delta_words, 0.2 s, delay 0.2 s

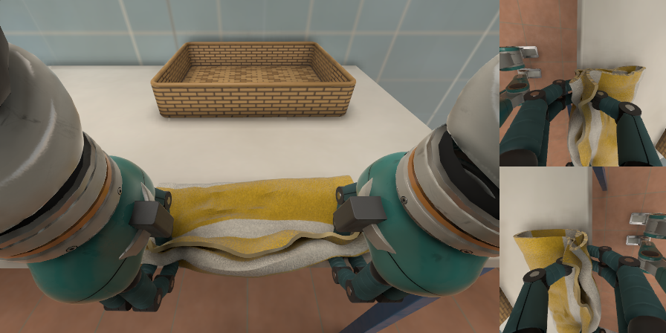R 106 227 117, 0 95 30, 1 30 -95, 7, tips 0 -13 143, 12 12 145, -12 11 144. L -97 228 111, -1 96 28, 1 -28 96, 6, tips 0 10 142, 12 -13 145, -12 -14 145. Base. Head 0 42. Camera 247, 0 67 74, 100 0 0

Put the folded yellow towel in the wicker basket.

R away 4 tipaway 0 close 7t500521489i500484493m500485494 L left 1 away 7 tipaway 0 close 6t500483491i500517493m500518493 B500500500
